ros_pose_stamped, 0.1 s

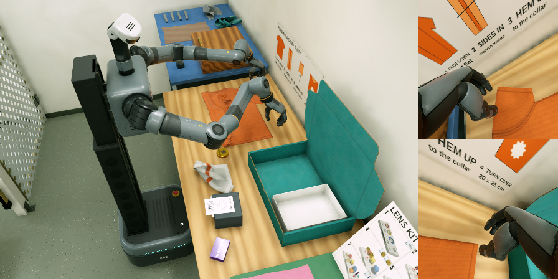R 686 -84 108, -14 5 -99, 91 -38 -14, 35, tips 17 21 123, 26 73 125, 6 73 124, -15 73 121. L 716 273 113, -9 -1 -100, -99 -10 9, 35, tips 17 -21 123, 26 -73 124, 6 -73 124, -15 -73 121. Base. Camera 159 -1285 1214, 12 72 -69, 97 -22 -6
right_pose: {position: {x: 0.6859, y: -0.0836, z: 0.1081}, orientation: {x: -0.829, y: -0.554, z: 0.044, w: 0.058}}
right_gripper: {position: 0.0352}
right_thumb: {thumb_x: 0.0165, thumb_y: 0.0211, thumb_z: 0.1233}
right_index: {index_x: 0.0259, index_y: 0.0726, index_z: 0.1246}
right_middle: {middle_x: 0.0056, middle_y: 0.0729, middle_z: 0.1243}
right_ring: {ring_x: -0.0149, ring_y: 0.0729, ring_z: 0.1212}
left_pose: {position: {x: 0.7159, y: 0.2729, z: 0.1128}, orientation: {x: 0.741, y: -0.670, z: -0.031, w: 0.035}}
left_gripper: {position: 0.0352}
left_thumb: {thumb_x: 0.0169, thumb_y: -0.0209, thumb_z: 0.1234}
left_index: {index_x: 0.0259, index_y: -0.0726, index_z: 0.1243}
left_middle: {middle_x: 0.0056, middle_y: -0.0727, middle_z: 0.1241}
left_ring: {ring_x: -0.0149, ring_y: -0.0729, ring_z: 0.1210}
base: {forward: 0.0000, left: 0.0000, turn_left: 0.000}

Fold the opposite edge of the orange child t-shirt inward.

right_pose: {position: {x: 0.6842, y: -0.0829, z: 0.1029}, orientation: {x: -0.825, y: -0.561, z: 0.039, w: 0.050}}
right_thumb: {thumb_x: 0.0166, thumb_y: 0.0208, thumb_z: 0.1233}
right_index: {index_x: 0.0256, index_y: 0.0727, index_z: 0.1246}
right_ring: {ring_x: -0.0144, ring_y: 0.0721, ring_z: 0.1211}
left_pose: {position: {x: 0.7198, y: 0.2721, z: 0.1075}, orientation: {x: 0.738, y: -0.673, z: -0.026, w: 0.031}}
left_thumb: {thumb_x: 0.0170, thumb_y: -0.0206, thumb_z: 0.1234}
left_index: {index_x: 0.0253, index_y: -0.0720, index_z: 0.1243}
left_middle: {middle_x: 0.0056, middle_y: -0.0727, middle_z: 0.1240}
left_ring: {ring_x: -0.0147, ring_y: -0.0730, ring_z: 0.1209}
base: {forward: 0.0001, left: 0.0000, turn_left: 0.000}
